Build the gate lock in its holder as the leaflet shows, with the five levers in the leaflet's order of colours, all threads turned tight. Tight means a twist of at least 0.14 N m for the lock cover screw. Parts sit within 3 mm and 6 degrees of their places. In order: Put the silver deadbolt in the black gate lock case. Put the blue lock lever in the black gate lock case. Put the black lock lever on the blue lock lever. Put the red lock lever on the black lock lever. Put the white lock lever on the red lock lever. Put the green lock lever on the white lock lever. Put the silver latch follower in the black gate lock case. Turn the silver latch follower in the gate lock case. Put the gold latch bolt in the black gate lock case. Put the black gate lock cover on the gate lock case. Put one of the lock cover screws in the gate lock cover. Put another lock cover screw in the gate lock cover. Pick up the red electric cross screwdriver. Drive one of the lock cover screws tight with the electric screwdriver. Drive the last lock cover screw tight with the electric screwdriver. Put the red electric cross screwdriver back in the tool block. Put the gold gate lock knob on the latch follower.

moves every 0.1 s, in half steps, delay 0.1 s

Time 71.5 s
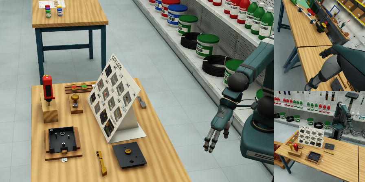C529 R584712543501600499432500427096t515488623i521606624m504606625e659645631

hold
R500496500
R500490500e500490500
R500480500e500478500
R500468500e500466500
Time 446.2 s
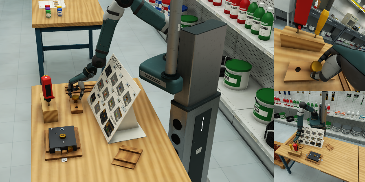C529 R428754694494597477404500527023t516520625i515570625m506545563e492621704

R499456483500496500500
R499444461500492500500
R499450426500484500500t501512498i501489498
R500464398500478500500t501513497i502488497
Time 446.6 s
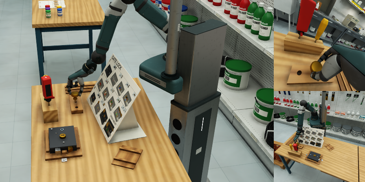C529 R428746690494597476403500524023t515520625i515570625m506545563e497616702

R502474382500476500500t501515497i502486497
R502476377500474500500t501517496i502484496
R499480376500474500500t501518496i502482495
R492484375498476501500t502519496i503481495
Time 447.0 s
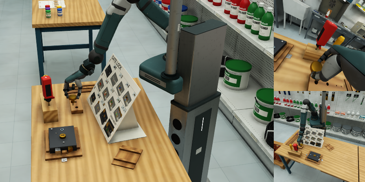C529 R428740668499597476400500507022t515520624i515570625m506545563e501613692

R484490376498478501500i503481495
R480494376498480501500
R478496377500482500500
R481500384500482500500
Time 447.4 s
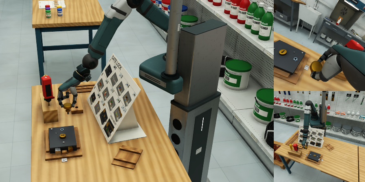C529 R425737639503597476401500489022t515520624i515570625m506545563e500618679

R488508411498486501500
R495516443498492501500
R500518474
R499514492
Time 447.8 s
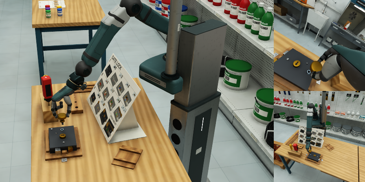C529 R422739623505597477402500481022t515520624i515570625m506545563e499623673

R499508498
hold
hold
hold
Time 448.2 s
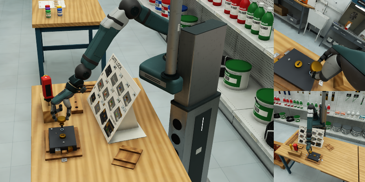C529 R422742622505597476402500480022t515520624i515570625m506545563e498625672

R500506500
R500512500
R500514500
R500510500
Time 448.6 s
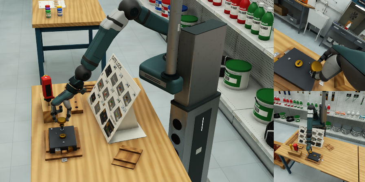C529 R422743622505597476402500480022t515520624i515570625m506545563e497626672

R500506500
R501504502
R501502502
hold
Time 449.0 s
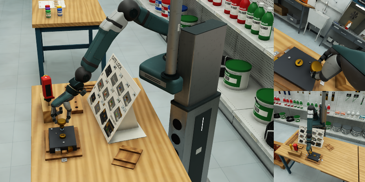C529 R422745622505597476402500480022t515520624i515570625m506545563e497627671

hold
R500504500
R500510500
R500514500
R500512500
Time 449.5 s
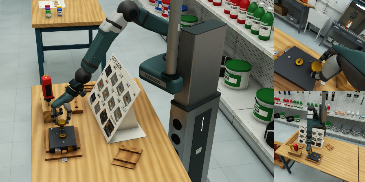C529 R422747622505597476402500480022t515520624i515570625m506545563e496628671

R500506500
hold
hold
R501500502
hold
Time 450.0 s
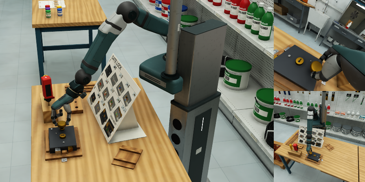C529 R422748622505597476402500480022t515520624i515570625m506545563e495629671

R500502500
hold
R502502499
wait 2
Rt501515497i501486497
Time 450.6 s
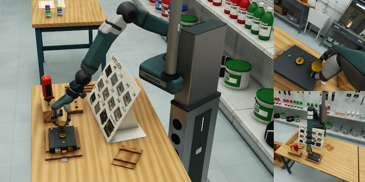C529 R422748622505597476402500480022t515520624i515570625m506545563e495630671

R500500500t500505499i500495499
R500498500t500499500i500501500
Rt500497500i501503500
Rt500495500i501505500
Rt500491500i500511500m500499505
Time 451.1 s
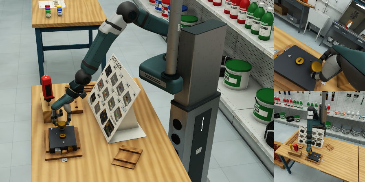C529 R422748622505597476402500480026t515518624i515573626m506545563e495629671

Rt500494500i500509500m500500506
Rt500497500i500505500m500500506
Rm500500506
Rt500501500m500499505
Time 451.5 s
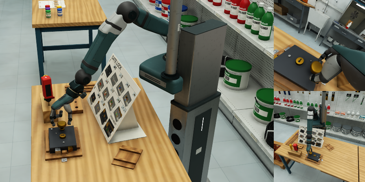C529 R422748622505597476402500480036t515512624i515582626m506545568e495629671

R501498502t500495500i500505500m500499504
R501484502t500492500i500508500
R505468502
R523448514m500500501
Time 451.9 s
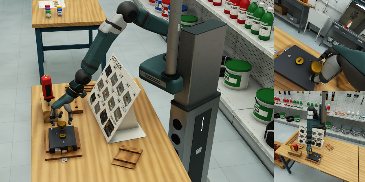C529 R422747622505597476402500480041t515509625i515585626m506544574e496629671

R545436529
R568430543
R585432551
R588436554
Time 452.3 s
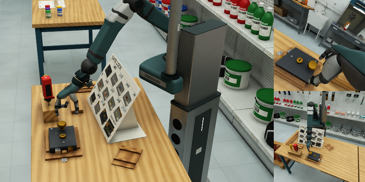C529 R433733629504597476402499481047t515504624i515589626m506544574e508611678

R583442552501502497500
R562456539
R541472524
R520488511
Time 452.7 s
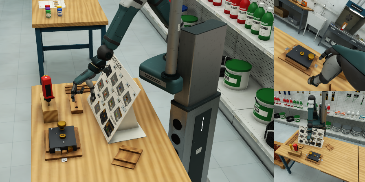C529 R447722638504597476402500482047t515504624i515589626m506544574e519602684

hold
R500500500
hold
hold
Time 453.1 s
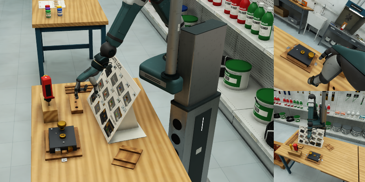C529 R449721639505597476402500482047t515504624i515589626m506544574e521600686

hold
hold
hold
hold
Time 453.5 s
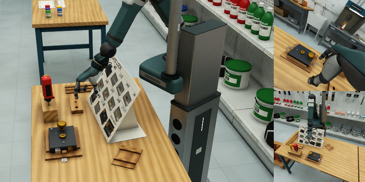C529 R449721639505597477402501482047t515504624i515589626m506544574e521600685

hold
hold
hold
hold
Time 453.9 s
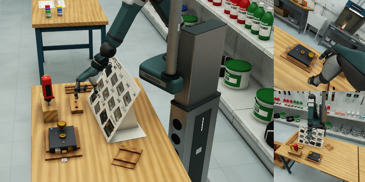C529 R449721639505597477402501482047t515504624i515589626m506544574e521600685

done
